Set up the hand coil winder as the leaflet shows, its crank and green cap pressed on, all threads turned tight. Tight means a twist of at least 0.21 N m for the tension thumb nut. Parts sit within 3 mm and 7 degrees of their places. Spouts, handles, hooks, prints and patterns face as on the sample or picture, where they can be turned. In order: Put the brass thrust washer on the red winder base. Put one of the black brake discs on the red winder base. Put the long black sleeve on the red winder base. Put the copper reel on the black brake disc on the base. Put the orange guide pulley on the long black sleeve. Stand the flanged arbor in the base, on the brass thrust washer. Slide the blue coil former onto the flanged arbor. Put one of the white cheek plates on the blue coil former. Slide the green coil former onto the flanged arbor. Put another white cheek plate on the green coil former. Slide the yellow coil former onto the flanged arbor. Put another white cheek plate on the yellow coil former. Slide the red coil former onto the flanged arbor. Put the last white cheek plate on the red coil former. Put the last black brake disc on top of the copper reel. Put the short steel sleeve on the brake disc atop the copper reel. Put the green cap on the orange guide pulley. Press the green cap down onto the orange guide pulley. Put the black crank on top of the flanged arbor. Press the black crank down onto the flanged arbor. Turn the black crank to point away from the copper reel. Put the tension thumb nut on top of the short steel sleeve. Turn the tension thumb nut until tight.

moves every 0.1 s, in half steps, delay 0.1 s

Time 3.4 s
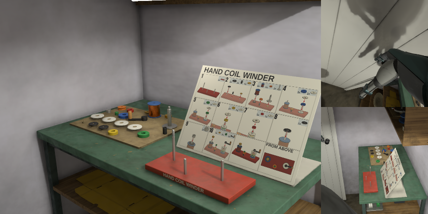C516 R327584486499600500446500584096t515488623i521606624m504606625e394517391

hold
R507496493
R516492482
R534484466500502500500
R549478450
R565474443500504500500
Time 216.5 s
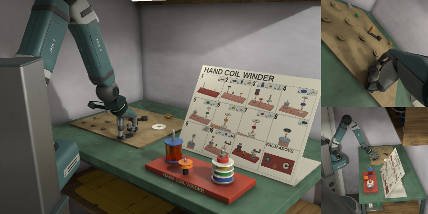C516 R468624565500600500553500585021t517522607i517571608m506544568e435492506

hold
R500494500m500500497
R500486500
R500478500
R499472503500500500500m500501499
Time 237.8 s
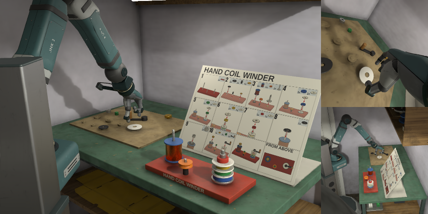C516 R473611583500600500550500587041t515508616i516586618m506543577e433492506

Rt499485504i506511503m501558537
Rt501491501i505505501m502548517
Rt500496499i503504499m502526502
hold
hold
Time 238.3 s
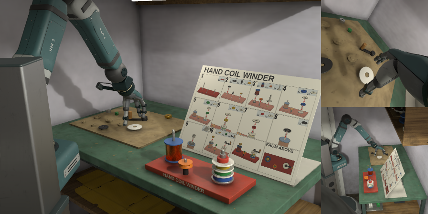C516 R473611583500600500550500587096t516489623i523604625m506603626e433492506

Rm500501500
hold
hold
R500488500t500508501i500494501m500495500
R500476500t500517501i500485501m500488500
R500472500i500486501
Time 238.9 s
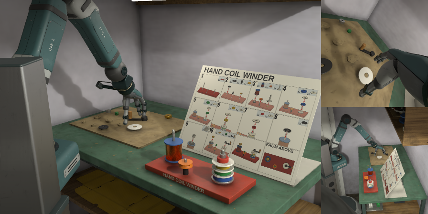C516 R473609583500600501550500587095t516493624i524601625m507603625e433491505

R500476500t499506500i500495500m500488500
R500498500502500499500t499502500i500497500m500495500
R500520500m500495500
R500528500t500506500i500499500m500501500
R500524500t500501500i500499500m500498500
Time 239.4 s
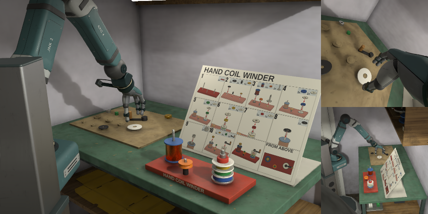C516 R473609583500600501550499587071t515504624i524590626m507590625e432490504

R500514500
R500506500
hold
hold
hold
R500516500
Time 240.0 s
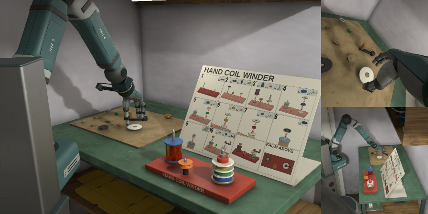C516 R473611583500600501550499587069t515505624i524589626m507589625e433492506

R500532500t500505500i500496500m500495500
R501534502
R500528500t500505500i500496500m500495500
R500516500t500505500i500496500m500495500
R500506500t500505500i500496500m500495500
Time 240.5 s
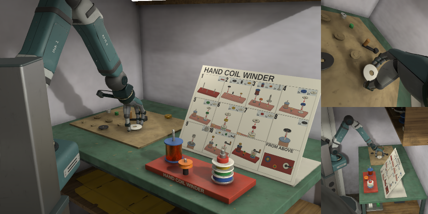C516 R473618583500600501550499587059t515510624i524585626m507584626e436495510

Ri500496500m500495500
Rt500499500i500495500m500498500
Ri500495500m500500499
Rt501500500i500500499m500499500
Rt501509499i500499499m500496499
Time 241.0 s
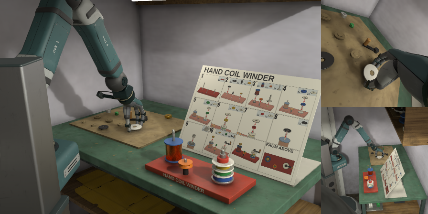C516 R473619583500600501550499587055t515510624i524579626m507580625e436495511

Rt501516499i500496500m500493499
Rt501519498i499492500m500491498
hold
R500496500t500518498i499490499m500489498
R500484500i499491499
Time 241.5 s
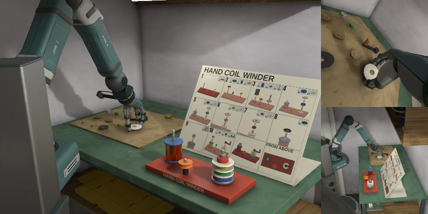C516 R473619583500600501550499587051t515513624i524580626m507579625e436495511

R501468497
R508446493500502500500m500490498
R518434485500504500500
R535444471500510500500
R551464457500514500500
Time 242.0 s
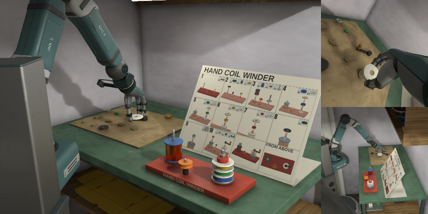C516 R476606581501600502552498585051t515513625i524579625m506579625e433490503

R566476444500518500500
R574480433500522500500
R576480426500524500500
R574480420500524500500
R571480417500524500500
